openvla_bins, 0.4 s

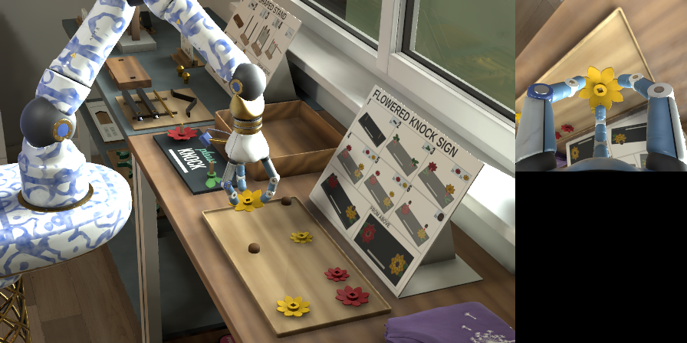R -23 47 1753, -1 89 45, 72 -31 63, 57, tips 0 -34 146, 32 17 146, -33 18 146. Base. Camera 930, 2 -89 -46

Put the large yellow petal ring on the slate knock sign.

101 88 184 128 110 119 75 128 128 128 128 128 128 128 128 128 128 128 128
